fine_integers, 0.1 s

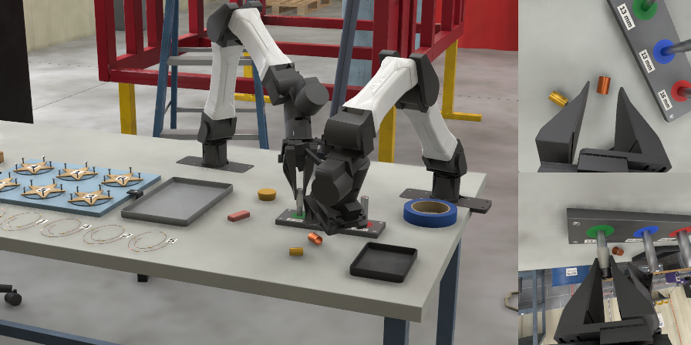R 324 56 58, 62 34 -71, -49 87 -1, 15. L 431 140 53, -24 -36 -90, -82 57 -1, 38. Camera 1900 754 667, -85 -43 -31, -45 89 0
32378,5585,5767,-5998,22931,2391,1513,43139,13952,5270,12696,-24260,2989,3798

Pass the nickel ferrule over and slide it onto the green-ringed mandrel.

32378,5553,4163,-5998,22931,2391,1268,43128,13944,5289,12693,-24269,2997,3791
